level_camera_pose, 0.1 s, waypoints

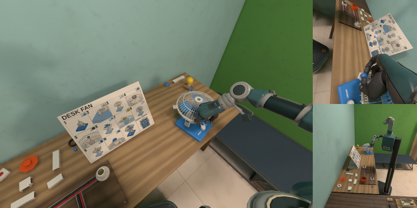R 231 537 341, 0 100 1, -100 0 -4, 2, tips 17 35 107, 19 61 108, 7 45 62, -10 43 55, -22 42 51. Base. Camera 722, 0 75 66, 100 0 0
R558634335500600501400500496002t500500500i500500500m500500500r500500500l500500500 B500500500

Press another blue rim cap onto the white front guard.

R558634335500600500400500496002t500499500i499500500r500499500l501499501
